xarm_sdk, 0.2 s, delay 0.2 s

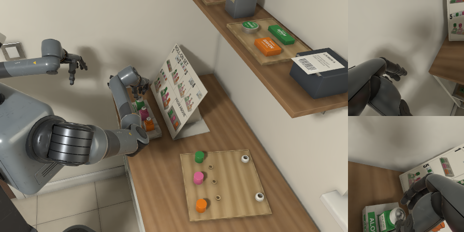R 684 -4 116, 0 0 -100, 99 13 0, 31, tips 17 23 124, 26 70 125, 6 70 124, -13 40 66. L 544 236 237, 1 0 -100, -97 -26 -1, 96, tips 17 13 122, 29 -106 123, 6 -107 125, -18 -107 121. Camera -224 -674 1059, 64 33 -70, 48 -88 2
right.set_servo_cartesian([683.9, -3.7, 115.7, 179.8, 0.0, 97.5])
right.set_gripper_position(270)
right.move_thumb(17.0, 23.4, 124.0)
right.move_index(25.6, 70.3, 124.9)
right.move_middle(5.6, 70.4, 124.4)
right.move_ring(-13.1, 40.2, 66.4)
left.set_servo_cartesian([544.0, 236.3, 236.6, -179.7, 0.0, -74.9])
left.set_gripper_position(850)
left.move_thumb(16.9, 12.6, 122.0)
left.move_index(29.1, -106.0, 123.5)
left.move_middle(5.6, -106.9, 124.6)
left.move_ring(-18.0, -107.0, 121.0)

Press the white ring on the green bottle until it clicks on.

right.set_servo_cartesian([683.9, -3.5, 115.8, 179.7, -0.1, 97.5])
right.set_gripper_position(44)
right.move_thumb(17.0, 33.4, 123.8)
right.move_index(25.0, 60.0, 124.9)
right.move_middle(5.6, 60.6, 124.4)
right.move_ring(-13.1, 40.2, 67.4)
left.set_servo_cartesian([543.9, 236.2, 236.6, -179.7, 0.0, -74.9])
